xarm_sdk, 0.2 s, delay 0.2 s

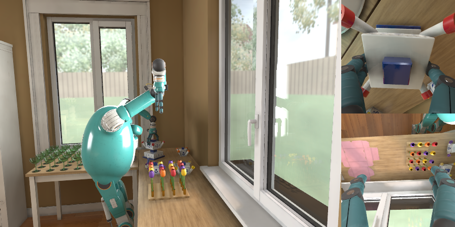R 288 -417 557, 0 0 -100, 0 100 0, 126, tips 0 -75 146, 12 74 147, -12 74 147. L 303 556 149, -1 0 -100, 76 65 -1, 104, tips 0 59 147, 12 -62 148, -12 -62 148. Base. Camera 180 -1610 656, 14 99 -10, 99 -14 -2
right.set_servo_cartesian([287.9, -417.0, 556.8, -179.9, 0.1, 180.0])
right.set_gripper_position(850)
right.move_thumb(0.0, -74.9, 145.6)
right.move_index(11.5, 73.6, 146.7)
right.move_middle(-11.5, 73.6, 146.7)
left.set_servo_cartesian([302.8, 556.3, 148.7, -179.7, -0.1, 130.5])
left.set_gripper_position(701)
left.move_thumb(0.0, 58.8, 146.8)
left.move_index(11.5, -62.2, 147.5)
left.move_middle(-11.5, -62.4, 148.2)
base.move(0.0, 0.0, 0.0)

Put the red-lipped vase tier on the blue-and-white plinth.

right.set_servo_cartesian([287.8, -417.7, 556.6, -179.9, 0.1, 180.0])
left.set_servo_cartesian([301.7, 557.9, 147.0, -179.8, -0.2, 130.8])
left.set_gripper_position(604)
left.move_thumb(0.0, 31.9, 146.7)
left.move_index(11.5, -39.5, 149.8)
left.move_middle(-11.5, -41.7, 150.1)
